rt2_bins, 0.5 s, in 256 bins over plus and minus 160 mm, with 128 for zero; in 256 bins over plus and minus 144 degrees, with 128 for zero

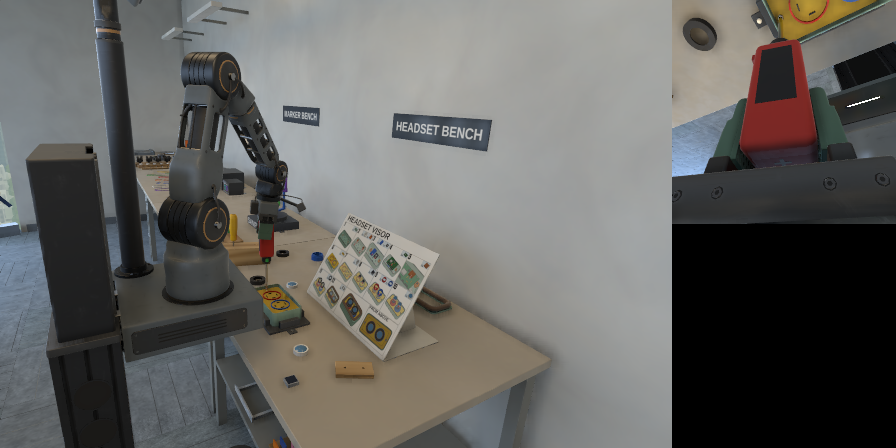R 295 195 233, -12 4 -99, -26 -96 -1, 42. Base. Camera -114 -869 610, 50 81 -29, 86 -51 5

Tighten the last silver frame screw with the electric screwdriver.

0 128 128 127 128 128 128 168 128 128 128
